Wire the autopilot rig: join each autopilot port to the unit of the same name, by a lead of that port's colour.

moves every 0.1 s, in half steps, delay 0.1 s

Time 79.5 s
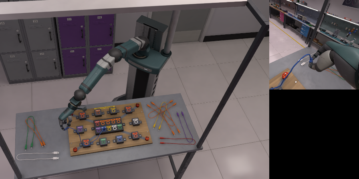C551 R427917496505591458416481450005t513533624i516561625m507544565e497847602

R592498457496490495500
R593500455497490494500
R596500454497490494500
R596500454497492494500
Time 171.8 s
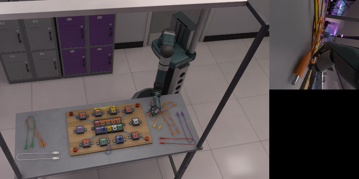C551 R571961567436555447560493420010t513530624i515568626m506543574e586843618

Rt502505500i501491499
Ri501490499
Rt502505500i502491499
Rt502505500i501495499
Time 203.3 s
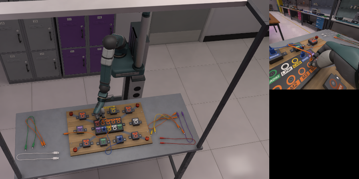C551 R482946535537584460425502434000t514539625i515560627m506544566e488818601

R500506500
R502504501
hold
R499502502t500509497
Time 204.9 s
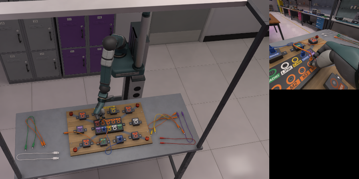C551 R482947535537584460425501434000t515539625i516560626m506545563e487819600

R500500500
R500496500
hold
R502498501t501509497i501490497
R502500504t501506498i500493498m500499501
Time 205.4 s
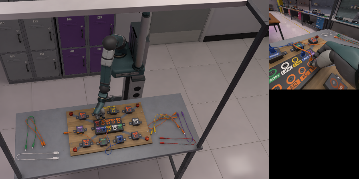C551 R482947535537584460425502434000t514539625i516560626m506545563e488819600

R504500505t501507498m500499502
R500500504m500499503
R496502502
R497502498
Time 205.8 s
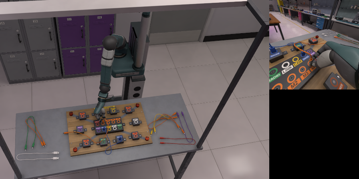C551 R483947535537584460425502434000t514539625i515560626m506544565e488819600

R499502495
R502502497t501509497i501492497
R505502499500498500500i501492498
R503502502i502491497
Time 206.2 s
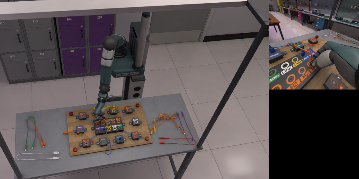C551 R482947535537584460425502434000t515539625i515560626m506544566e488819600

R501502505t501510497i502490497m500500499
R500504504i502488497m500500498
R498504499t501512496i502488496
R498504499t501513496i502487496m500501498
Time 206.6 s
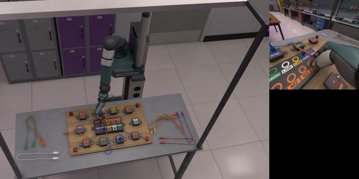C551 R483947535537584460425501433000t515539625i516560626m507544565e488819600

hold
hold
R498504499t502518493i502483494
Ri502482493
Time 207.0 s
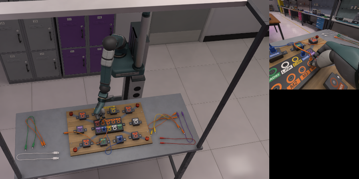C551 R482947535537584460425501434000t515539625i517559626m507545563e488819600

R498506499t502519492m500500499
Rt502518493
R498506499501500498500
hold
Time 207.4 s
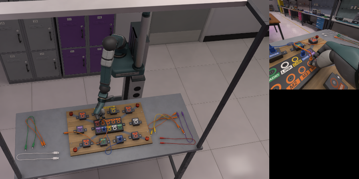C551 R482947535537584460425501434000t515540624i516559626m507545563e487820599

hold
hold
Rt501519492i503481493
R500506500t501520492i504480492
R500508500
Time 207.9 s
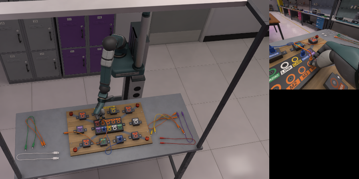C551 R482947535537584460425502434000t515540624i516559626m507545563e487820599

Ri503479492
R500508500
hold
hold
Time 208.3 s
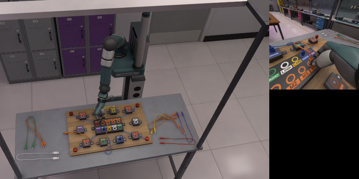C551 R482948535537584460425501434000t515540624i515559626m507545562e487820599

hold
R501508503
R501510503
hold
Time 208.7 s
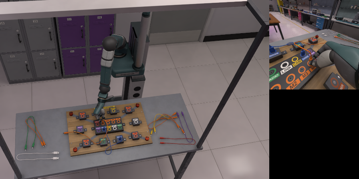C551 R482948535537584460425501434000t515540624i515559626m507545562e487820599

hold
hold
R502512501
hold
hold
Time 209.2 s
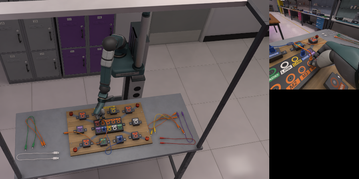C551 R482948535537584460425501434000t515540624i516559626m507545562e487820599

R500512500
hold
hold
R502504501t500515494i503484494
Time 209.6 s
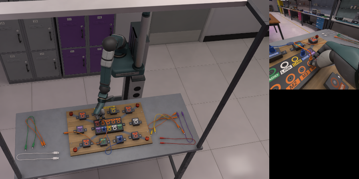C551 R482948535537584460425501434000t516540624i516559626m507545562e487821599

R500500500t500505498i501495498
R500500500t500499500i500501500
Rt500497500i499503500
R500500500500500500500t500496500i499505500
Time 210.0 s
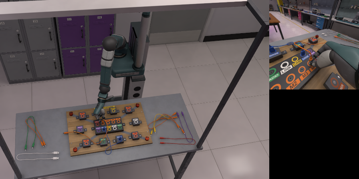C551 R482948535537584460425502434000t515539625i516560626m507545562e487820599

Rt500490499i499507499m500499505
Rt500491500i500505499m500499504
Rt500494500i500501500m500499508
R500498500i500498500m500500505
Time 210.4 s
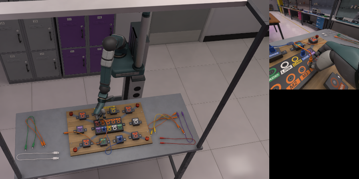C551 R482948535537584461425502434009t515531624i515567625m507544566e487820599

R502494497
R503490490500498500500t500505500i501494500m500500505
R502492492
Rt500505500i501494500
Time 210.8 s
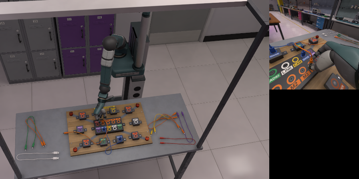C551 R483947534537584461425502433009t515530624i515564626m507544571e488819600

Rt500504500i500494500
Rt500504500i500494500
Rt500504500i500499500
R502500501t500504499i501494498m500500499
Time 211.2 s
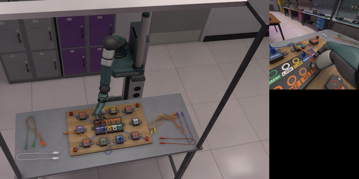C551 R483946533537584461426502433002t515535625i516559626m507544575e488819600

Rt501509497i502489496m500500497
Rt501512495i503485494
Rm500500497
Rt501513496i502485495m500500497
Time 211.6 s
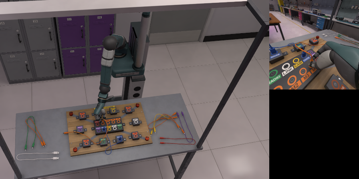C551 R483946533537584461426502433000t515536624i516558626m507544572e488819600

Rm500500497
Rt501514496m500500497
Rt502518494i503483494m500500497
R499502502t503528488i505473487m500500497
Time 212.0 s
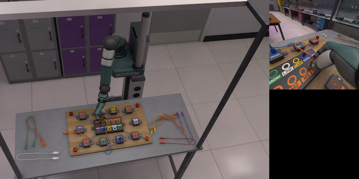C551 R483946533537584461426502433000t515535624i516557626m507544568e488819600

R501506503t505534483i507467482m500500497
R499508502m500500497
R499510502t504534483i506466481m500500497
R501514503i507466481m500501498
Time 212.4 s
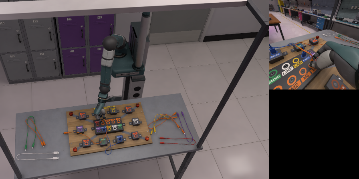C551 R483947534537584460425501433000t516537624i516557626m507544565e488819600

R503516502
R502518504
R501520505
R500516504
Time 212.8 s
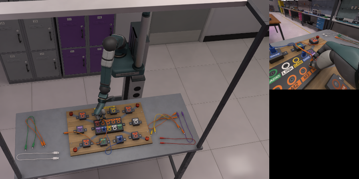C551 R483948534537584460426501433000t516537624i516557626m507545563e488820599

R500514504
R500514504503500499500
R501514503
hold
hold
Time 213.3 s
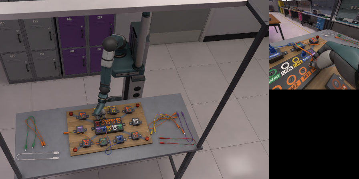C551 R483948534537584460425501433000t516537624i516557626m507545563e488821599

hold
R501516503
hold
R503518502
hold
R501520505
R500520504
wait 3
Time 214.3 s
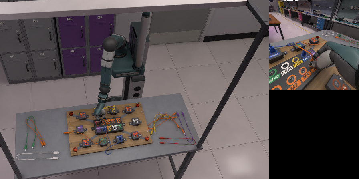C551 R483948534537584459425501433000t516537624i516557626m507545563e487821598

R501518503
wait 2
R501520503
hold
R500520500
R499520497
R499520497
hold
R500520500
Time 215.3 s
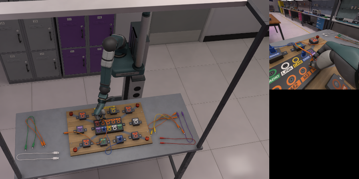C551 R483948533537584460425501433000t516537624i516556626m507545563e487821598

R501520503
R503520506
R505520507
R504520505
hold
R502520504
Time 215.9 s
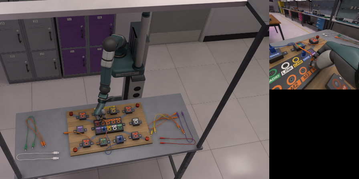C551 R483948534537584459425501433000t516537624i516557626m507545563e488821598

R501520503
R499520502
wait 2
R502522501
hold
R501522498
R499524497
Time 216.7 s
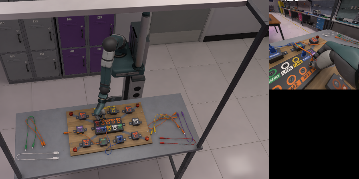C551 R483948533537584459425501433000t516537624i516557626m507545563e488821598

R498522496
hold
R498522499
R501522503
R502522504
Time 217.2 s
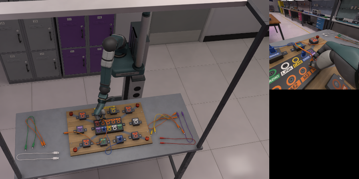C551 R482948533537584460425501433000t516536624i516556625m507545563e487821598

R506522506
hold
R503524502
R502522501
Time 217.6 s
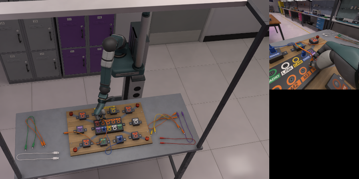C551 R483948533537584459425500433000t516537624i516557626m507545563e488821598

R499522502
hold
hold
R500516500
R500510500t502527489i505473487
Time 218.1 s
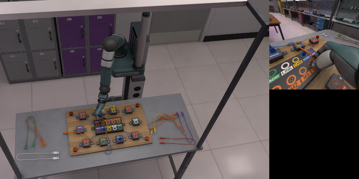C551 R483948533537584459425501433000t516537624i516556626m507545563e487821598

R501506498t501509497i502490497
R501500498t500499500i500501500
Rt501497500i500503500
Rt501496500i499505500
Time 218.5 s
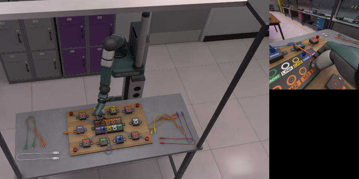C551 R483948533537584461425502433002t516535624i516558626m507545563e488820599

Rt500494500i499507499m500498503
Rm500498505
Rt499497500i499503500m500499508
Rt499500500
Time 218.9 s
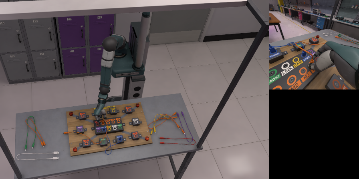C551 R483948533537584461426502433010t516529624i516565625m507543567e488820599

R498498503m499500504
R490484513500502500500i500499500m499500502
R482466519500504500500m500500502
R477442519499504502500
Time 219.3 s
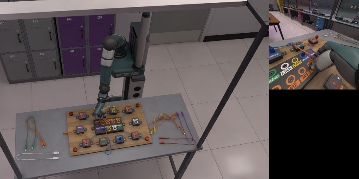C551 R481946535537584461425502434010t515529624i515565626m506543572e487819600

R476426514501502505500t500495500i500504500m500501502
R467432501504494514500
R455450490505486524500t500496500
R448470479506480529500
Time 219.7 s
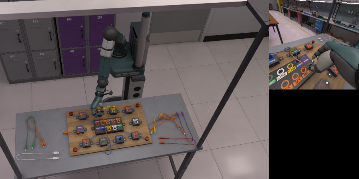C551 R475932537531587462426497433015t515525624i515568626m506544574e487809610

R449482477508478530500
R450490478508478530500
R450492478508478530500
R450496478508480530500
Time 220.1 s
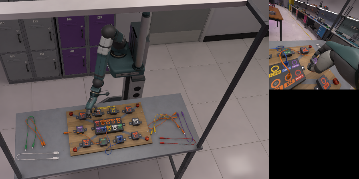C551 R464929532516594471439486422016t515525624i515569626m506544574e484807613

R452498479508480530500
R454500480508478530500
R452500479508478530500
R452500479509480528500
